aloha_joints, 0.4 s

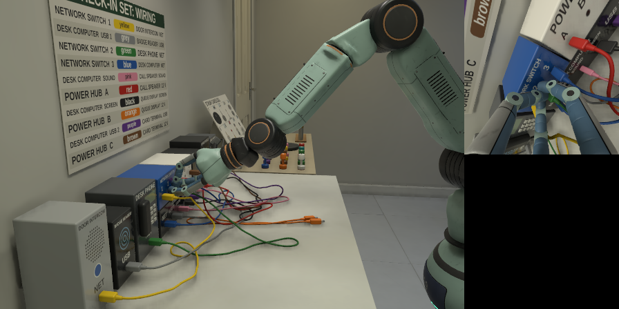R joints -13 18 108 42 -25 148, 652 85 112, 87 -6 -48, -48 5 -88, 3, tips 0 4 141, 11 -5 145, -11 5 147. Torso joints 115. Base. Camera 354 903 381, 18 -96 -22, -98 -19 -1
[-0.225, 0.312, 1.892, 0.725, -0.428, 2.579, 0.02, 0.000, 0.004, 0.141, 0.011, -0.005, 0.145, -0.011, 0.005, 0.147, 0.115, 0.000, 0.000, 0.000]

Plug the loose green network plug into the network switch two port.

[-0.229, 0.320, 1.883, 0.763, -0.427, 2.546, 0.21, 0.000, -0.020, 0.145, 0.022, 0.005, 0.146, -0.027, 0.015, 0.146, 0.115, 0.000, 0.000, 0.000]
